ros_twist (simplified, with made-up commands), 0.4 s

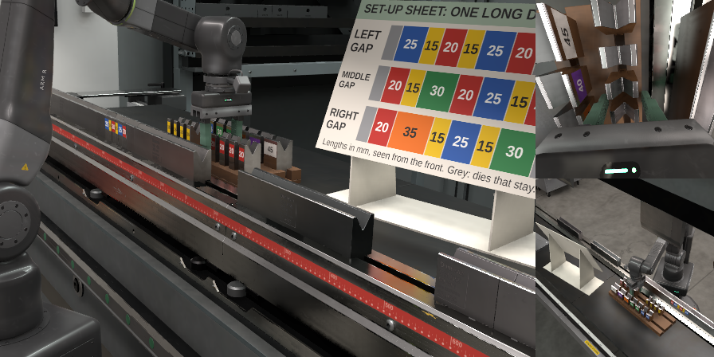R 501 -138 46, 0 0 -100, -90 44 0, 55. Base. Camera -598 -863 339, 84 47 -25, 50 -87 3

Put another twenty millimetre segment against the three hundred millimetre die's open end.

twist: {linear: {x: -0.001, y: -0.001, z: 0.000}, angular: {x: 0.00, y: 0.00, z: 0.00}}
gripper: {position: 0.000}
cmd_vel: {linear: {x: 0.000, y: 0.000}, angular: {z: 0.000}}
